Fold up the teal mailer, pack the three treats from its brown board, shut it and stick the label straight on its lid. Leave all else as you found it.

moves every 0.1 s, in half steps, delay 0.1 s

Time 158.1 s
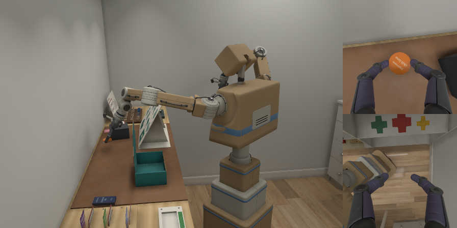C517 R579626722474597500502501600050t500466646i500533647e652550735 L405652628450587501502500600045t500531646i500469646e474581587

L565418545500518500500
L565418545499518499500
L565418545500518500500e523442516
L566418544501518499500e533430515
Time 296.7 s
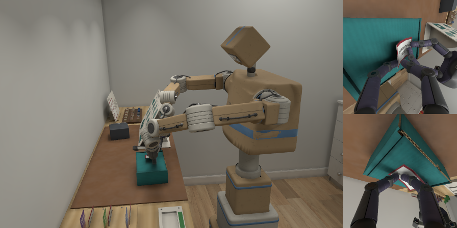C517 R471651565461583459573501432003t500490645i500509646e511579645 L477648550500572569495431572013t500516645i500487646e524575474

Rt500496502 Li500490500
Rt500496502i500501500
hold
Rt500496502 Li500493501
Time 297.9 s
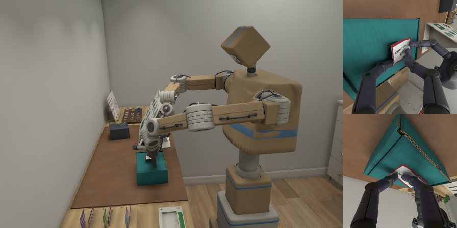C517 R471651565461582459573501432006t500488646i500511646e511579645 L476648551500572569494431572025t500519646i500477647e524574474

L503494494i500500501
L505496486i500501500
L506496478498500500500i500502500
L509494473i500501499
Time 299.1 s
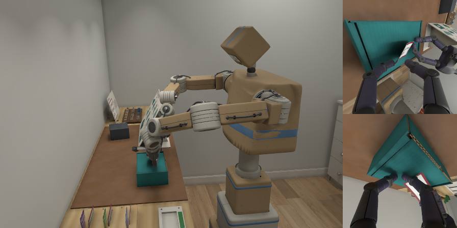C517 R471651564461582459573501432007t500487646i500511646e511579645 L478644538500572569494431572022t500519646i500481647e528570465

Rt500499501 Li500500499
hold
Rt500499501
L502498502
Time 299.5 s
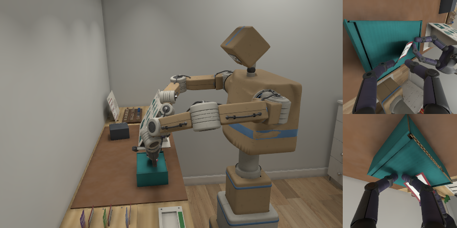C517 R471651565461582459573501432007t500488646i500511646e511579645 L478644538500573569494431572021t500519646i500481646e528570465

hold
Rt500499500 L502498502i500500501
hold
hold
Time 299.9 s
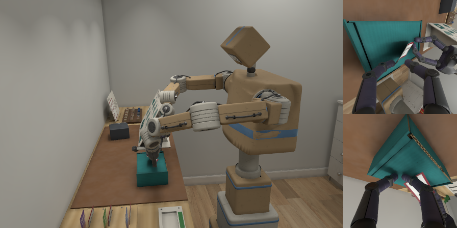C517 R470651565461582459573501432007t500488646i500511646e511579645 L478644539500573569494431572022t500519646i500481646e528570465

hold
hold
R503488512 Lt500495500i500506500
R502476524
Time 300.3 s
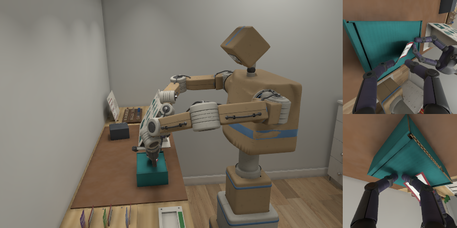C517 R471651565461583459573501432007t500488646i500511646e511578646 L478644539500573569494431572021t500519646i500481647e528571465

R501468530t500501500 Lt500495500i500506500
R501464530 Lt500495500i500506500
R501464530 Lt500495500i500506500
R503466530500502498500 Lt500495500i500506500
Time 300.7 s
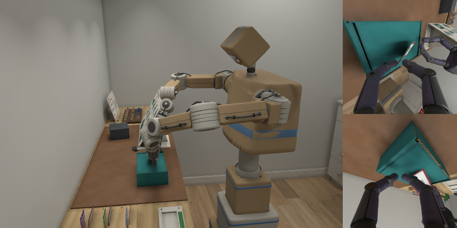C517 R470645570461582459573501432007t500488646i500511646e512575651 L478644539500573569494431572008t500513646i500488647e528570465

R503464530 Lt500495500i500506499
R503466526 Lt500495500i500501499
R502478516 Lt500497498i500506497
R501492506 L504496500t500495496i500512494
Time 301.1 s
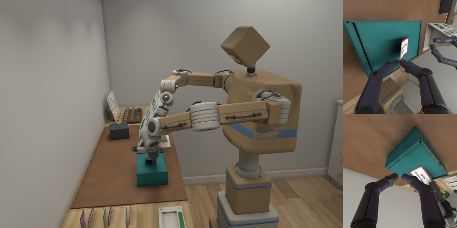C517 R470638577461583459573500431006t500489646i500511646e514571656 L478644539500573569494431572000t500507646i500492647e528570465

L502486500t500493495i500517492
L502476504t500492496i500514493
L503472510502498500500t500491496i500513494
L504472517502498502500
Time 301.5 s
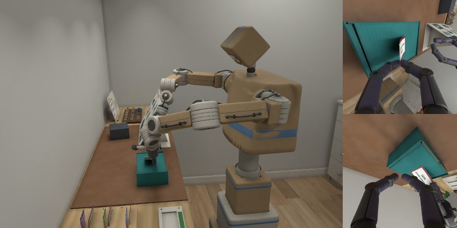C517 R470637577462583459573500431006t500489646i500511646e514571657 L478641539500572569494431572000t500507645i500495646e528569465

L502474522502496502500
L501478530502494502500
L503480534502494504500
L503480534502494504500
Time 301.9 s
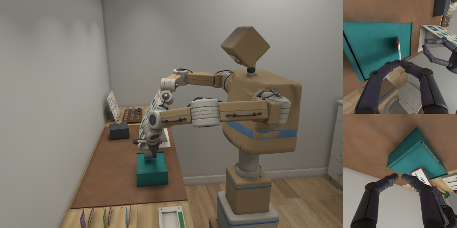C517 R470637577462583459573500431006t500489646i500511646e514571657 L477637544497572570493430571000t500507645i500495646e528567465

L503482532502494504500
L503482530502494504500
L502488518
hold
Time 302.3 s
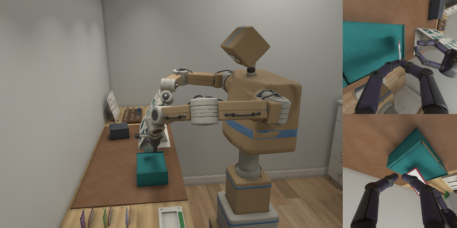C517 R470637578462583459573500431006t500489646i500511646e514571657 L477633552492571570492429570000t500507645i500495646e527566467

hold
hold
hold
hold
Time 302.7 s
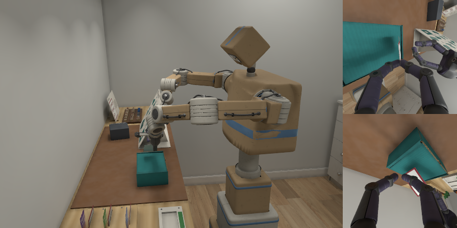C517 R470637577462583459573500431006t500489646i500511646e514571657 L477633552491571570492429570000t500507645i500495646e527566467

hold
hold
L502504500497508494500
L500510502493514489500
R502498502 L500512502495510491500
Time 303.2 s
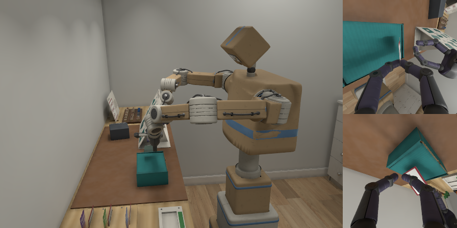C517 R470637577462583459573500431006t500489646i500511646e514571657 L477634552498572569493431572000t500507645i500495646e526566472

L502512500496504498500
L504518496
R504496498 L507522493
L505524488
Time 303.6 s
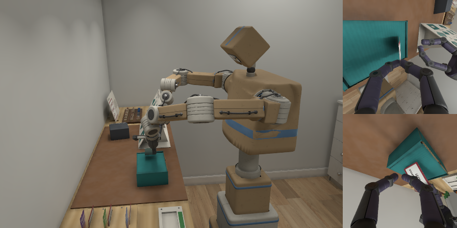C517 R470637578462583459573500431006t500489646i500511646e514571657 L477638552500574568493433574000t500507645i500495646e525567474

L503522486
L503522486
L505522486
L505524488
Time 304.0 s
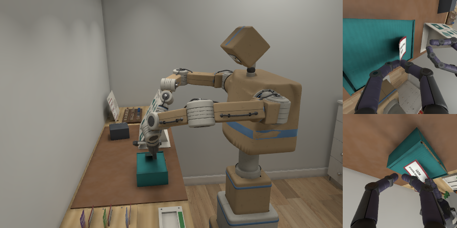C517 R470637578462583459573500431006t500489646i500511646e514571657 L477644549500574568493432573000t500507645i500495646e525571472

L505524490
L503514494
hold
hold
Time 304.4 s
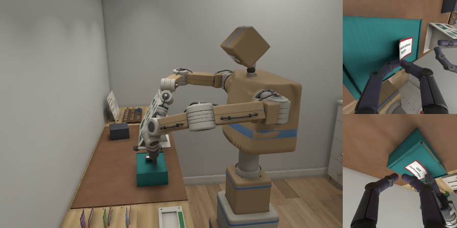C517 R470637578462583459573500431006t500489646i500511646e514571657 L478648548500574568493432573000t500507645i500495646e525573472

R506508480
R508518459
R507522450
R507522452500502500500
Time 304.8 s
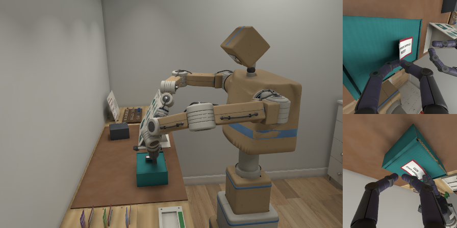C517 R471641571462583459573500431006t500489646i500511646e512573651 L478648548500574568493433573000t500507645i500495646e525573472

R508524459
R507526467
R506528477
R506528484e498514480
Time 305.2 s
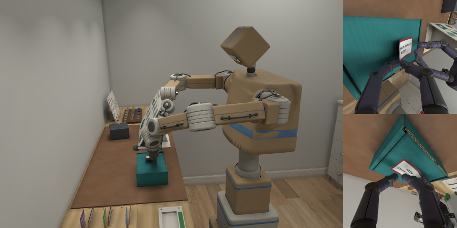C517 R472647563462583460572500431006t500489646i500511646e510577643 L478648548500574568493432573000t500507645i500495646e525573472

R505520492
R502512498
R502508502
R502510502
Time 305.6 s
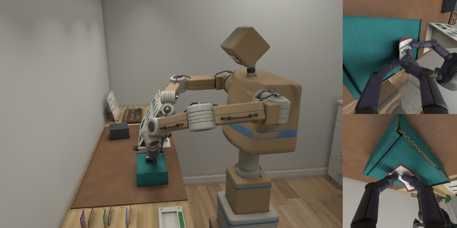C517 R472651562461583459572500431005t500489646i500511646e510579642 L478648548500574568493432573000t500507645i500495646e525573472

hold
Rt500498501
hold
Rt500497501i500499500
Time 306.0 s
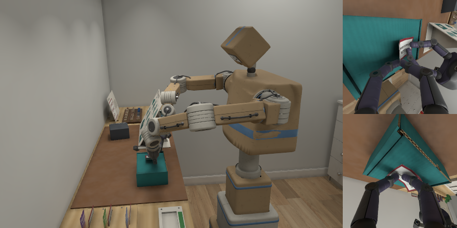C517 R472651562461582459572500431005t500490645i500511646e510579642 L478648548500574568493432573000t500507645i500495646e525573472

Lt500493497i500509496
Lt500498499i500503499
Rt500496502 Lt500501500i500499500
Ri500500501 L502496500t500503500i500497500
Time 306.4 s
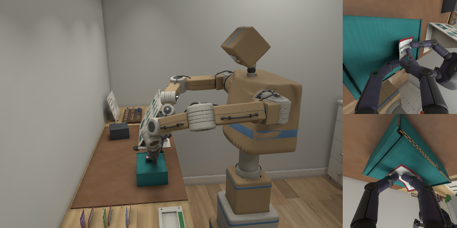C517 R472651562461582459572500431005t500490645i500511646e510579642 L478648548500574568493432573000t500508645i500494646e525573472

Lt500505500i500495500
Lt500508500i500490500
Rt500496502 Lt500506501i500490501
Li500491501
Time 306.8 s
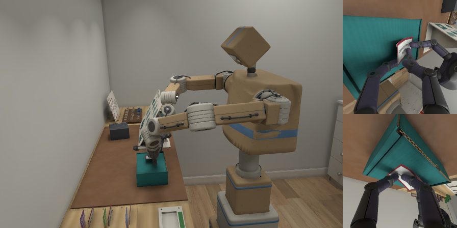C517 R472651562461582459572500431005t500489645i500510647e510579642 L478648548500574568493432573010t500514645i500487646e525573472

R504508502502500498500t500496503 L504496500i500494500
Li500496500
hold
Rt500494502i500501500
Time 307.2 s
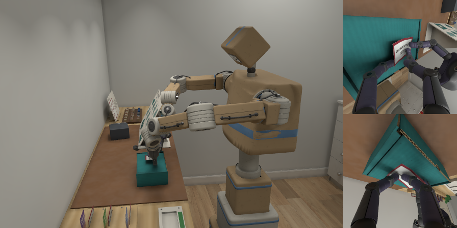C517 R472651562461583460572500431004t500490646i500511647e510579642 L478647548500574568493432573019t500516646i500481647e525573472

L502494498i500499500
Li500501500
hold
Rt500494503 L504496498i500502500
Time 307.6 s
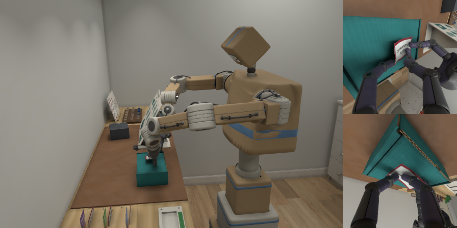C517 R472651562461583460572501431005t500490646i500511647e510579642 L478647548500574568493432573018t500516646i500481647e525573472

Rt500493503
Li500502500
hold
hold
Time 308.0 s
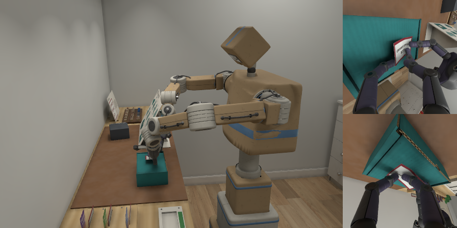C517 R472651562461583460572501431005t500489646i500511647e510579642 L478647548500574568493432573016t500516646i500483647e525573472

L502496498
Rt500493503i500499500 L503496494
L503498492
Rt500492503 L503498488i500500499
